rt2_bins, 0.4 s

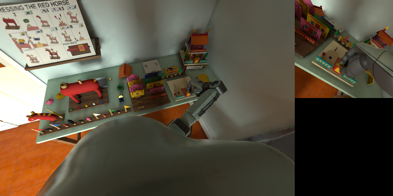R 442 -507 86, 5 2 -100, 100 -4 5, 3, tips 19 44 148, 31 66 150, 8 66 150, -14 51 68. Base. Head -19 60. Camera 93 -22 840, 47 -16 -87, -33 -95 0

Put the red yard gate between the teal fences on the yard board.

0 128 127 121 128 128 128 255 128 128 128 128 128 128 128 128 128 128 128 128 128 128 128 128 128
